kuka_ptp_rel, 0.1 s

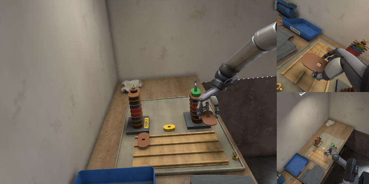R joints 139 -6 -51 118 99 -62 -86, 453 -320 153, 11 39 -91, 97 -25 0, 32, tips 13 8 105, 13 69 105, 5 37 55, -8 35 49. Torso joints 736. Base. Camera 838 439 622, -15 -91 -38, -97 20 -11

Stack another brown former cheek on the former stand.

PTP_REL {A1 0.70, A2 1.53, A3 -2.56, A4 -2.98, A5 -3.12, A6 -1.93, A7 2.22}
GRIP(17.4)
